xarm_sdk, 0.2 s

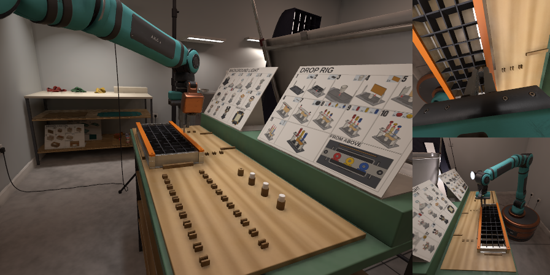R 672 358 118, 0 -1 -100, 99 -17 0, 12. Camera 314 -360 299, 52 81 -27, 85 -53 5
arm.set_servo_cartesian([671.8, 358.1, 118.4, 179.8, 0.5, 80.2])
arm.set_gripper_position(93)

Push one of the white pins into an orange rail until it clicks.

arm.set_servo_cartesian([657.7, 419.5, 118.1, 179.9, 0.0, 79.8])
arm.set_gripper_position(0)
